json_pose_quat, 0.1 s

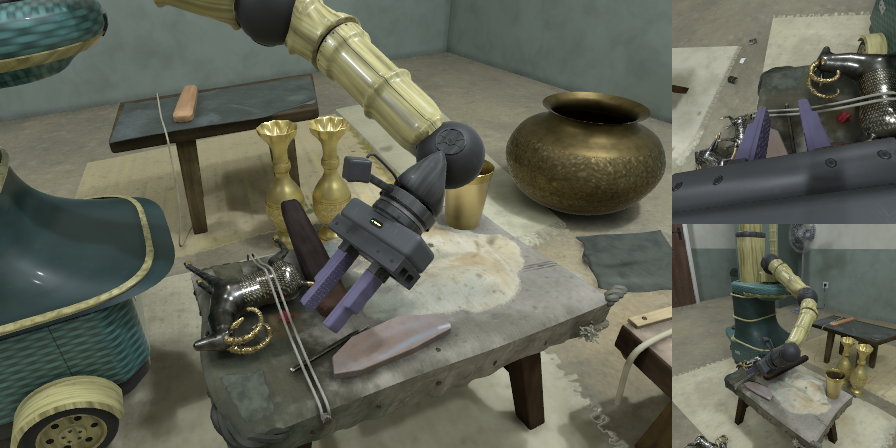R 338 -420 66, -80 -17 -57, -20 98 0, 33. Camera 198 -774 419, 34 77 -54, 90 -43 -3
{"arm": {"position": [0.338, -0.420, 0.066], "rotation": [0.461, 0.091, -0.882, 0.048], "gripper": 0.033}}

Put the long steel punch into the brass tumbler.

{"arm": {"position": [0.338, -0.419, 0.061]}}
